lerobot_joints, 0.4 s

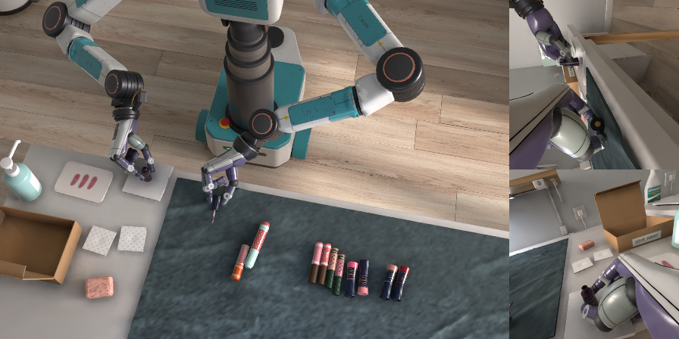R joints 36 52 -41 128 13 -56 113, 570 -124 34, 42 68 -60, 86 -51 3, 1, tips 16 30 122, 17 60 122, 7 33 70, -8 29 64, -17 31 56. L joints 100 47 -112 118 12 -33 15, 599 62 18, 80 7 -60, -8 100 0, 1, tips 16 -32 122, 17 -62 122, 7 -33 70, -8 -29 64, -17 -31 56. Torso joints 229. Camera 1155 315 1326, -44 -12 -89, -21 98 -3
{"right_j1.pos": 36.4, "right_j2.pos": 51.7, "right_j3.pos": -41.1, "right_j4.pos": 127.7, "right_j5.pos": 13.4, "right_j6.pos": -55.9, "right_j7.pos": 113.2, "right_grip.pos": 1, "right_thumb_x.pos": 15.7, "right_thumb_y.pos": 30.5, "right_thumb_z.pos": 122.0, "right_index_x.pos": 16.8, "right_index_y.pos": 60.1, "right_index_z.pos": 121.9, "right_middle_x.pos": 6.9, "right_middle_y.pos": 32.8, "right_middle_z.pos": 70.1, "right_ring_x.pos": -7.8, "right_ring_y.pos": 28.9, "right_ring_z.pos": 63.9, "right_little_x.pos": -17.2, "right_little_y.pos": 30.6, "right_little_z.pos": 56.3, "left_j1.pos": 99.8, "left_j2.pos": 47.4, "left_j3.pos": -111.5, "left_j4.pos": 118.1, "left_j5.pos": 11.7, "left_j6.pos": -32.8, "left_j7.pos": 15.3, "left_grip.pos": 1, "left_thumb_x.pos": 16.3, "left_thumb_y.pos": -31.7, "left_thumb_z.pos": 121.9, "left_index_x.pos": 16.7, "left_index_y.pos": -61.9, "left_index_z.pos": 122.2, "left_middle_x.pos": 6.6, "left_middle_y.pos": -32.7, "left_middle_z.pos": 70.3, "left_ring_x.pos": -7.7, "left_ring_y.pos": -28.9, "left_ring_z.pos": 63.9, "left_little_x.pos": -16.9, "left_little_y.pos": -30.9, "left_little_z.pos": 56.2, "t1.pos": 228.6}

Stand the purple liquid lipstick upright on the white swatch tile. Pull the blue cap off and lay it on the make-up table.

{"right_j1.pos": 35.8, "right_j2.pos": 51.4, "right_j3.pos": -41.2, "right_j4.pos": 127.3, "right_j5.pos": 12.7, "right_j6.pos": -55.3, "right_j7.pos": 113.3, "right_grip.pos": 0, "right_thumb_x.pos": 17.6, "right_thumb_y.pos": 48.9, "right_thumb_z.pos": 115.4, "right_index_x.pos": 19.3, "right_index_y.pos": 41.7, "right_index_z.pos": 115.8, "right_middle_x.pos": 6.9, "right_middle_y.pos": 32.8, "right_middle_z.pos": 70.0, "right_ring_x.pos": -8.1, "right_ring_y.pos": 29.2, "right_ring_z.pos": 62.6, "right_little_x.pos": -16.7, "right_little_y.pos": 30.6, "right_little_z.pos": 57.0, "left_j1.pos": 99.8, "left_j2.pos": 47.4, "left_j3.pos": -111.6, "left_j4.pos": 118.1, "left_j5.pos": 11.7, "left_j6.pos": -32.7, "left_j7.pos": 15.3, "left_grip.pos": 0, "left_thumb_x.pos": 18.0, "left_thumb_y.pos": -49.7, "left_thumb_z.pos": 115.6, "left_index_x.pos": 18.8, "left_index_y.pos": -45.0, "left_index_z.pos": 117.2, "left_middle_x.pos": 6.6, "left_middle_y.pos": -32.3, "left_middle_z.pos": 70.9, "left_ring_x.pos": -8.0, "left_ring_y.pos": -28.6, "left_ring_z.pos": 63.6, "left_little_x.pos": -16.5, "left_little_y.pos": -31.0, "left_little_z.pos": 57.2, "t1.pos": 228.6}
